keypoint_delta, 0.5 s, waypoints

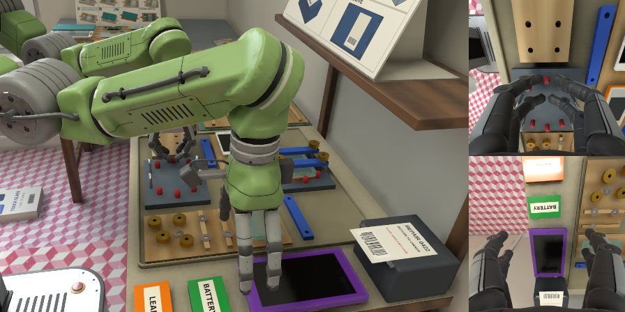R 37 394 412, 1 100 0, -21 0 98, 124, tips 18 -71 147, 18 70 148, -18 70 148, -18 -70 148. L -117 466 765, 1 100 0, 99 -1 17, 14, tips 19 16 145, 18 -14 145, -18 -9 143, -18 10 143. Base. Camera 512, 3 52 85, 100 -5 0

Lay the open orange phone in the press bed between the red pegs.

R503523610500500495498501504t500498499i500503499m500503499r500497499 L495467609505500500494500498t500502501i500496501m500491503r500508503 B500500500
